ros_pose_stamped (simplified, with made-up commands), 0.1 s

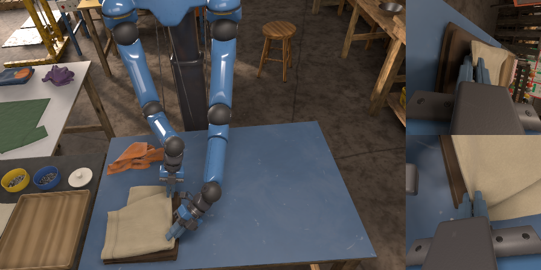R 606 7 886, 33 -16 -93, 13 -97 21, 7. L 788 40 881, 56 -65 -51, 7 -57 82, 9. Base. Camera 1267 293 1911, -69 -13 -71, -10 99 -8
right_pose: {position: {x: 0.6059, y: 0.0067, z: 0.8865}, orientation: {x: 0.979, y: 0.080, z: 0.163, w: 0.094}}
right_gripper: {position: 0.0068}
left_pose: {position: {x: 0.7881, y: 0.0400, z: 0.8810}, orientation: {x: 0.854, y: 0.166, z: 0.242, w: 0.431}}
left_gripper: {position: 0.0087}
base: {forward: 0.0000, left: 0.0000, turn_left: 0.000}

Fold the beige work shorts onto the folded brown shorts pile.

right_pose: {position: {x: 0.6052, y: 0.0088, z: 0.8837}, orientation: {x: 0.979, y: 0.080, z: 0.163, w: 0.093}}
right_gripper: {position: 0.0058}
left_pose: {position: {x: 0.7877, y: 0.0404, z: 0.8792}, orientation: {x: 0.854, y: 0.166, z: 0.242, w: 0.430}}
left_gripper: {position: 0.0050}
base: {forward: 0.0000, left: -0.0001, turn_left: 0.000}
